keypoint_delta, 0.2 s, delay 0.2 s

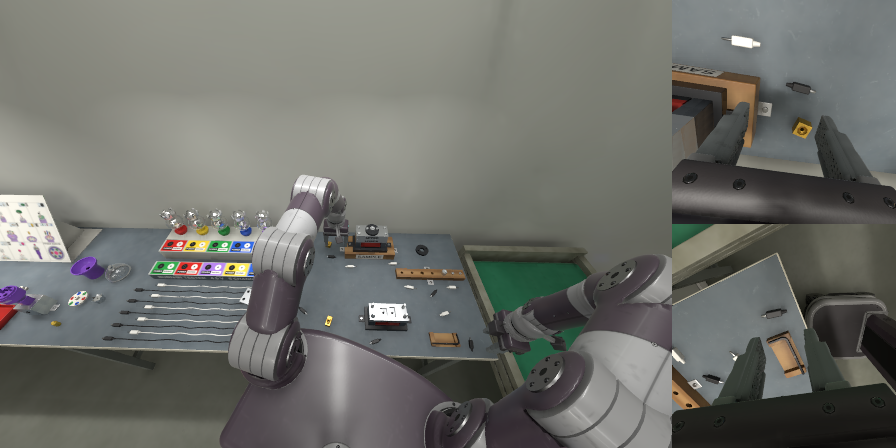R 465 738 173, -1 100 0, -25 0 -97, 42. L 0 769 559, 1 100 -1, -100 1 5, 70. Base. Camera 867, 0 76 65, 100 0 0

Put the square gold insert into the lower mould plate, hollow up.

R500500500499500501499500501 L467538549503499527493500477 B500500500
